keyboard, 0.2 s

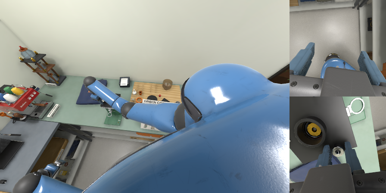R -347 674 427, 0 100 0, -29 0 -96, 31. L -517 709 -38, -32 94 12, 37 1 93, 94. Base. Head -38 55. Camera 1701, 0 82 57, 100 0 0

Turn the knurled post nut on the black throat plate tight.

R> s1 q9 z7
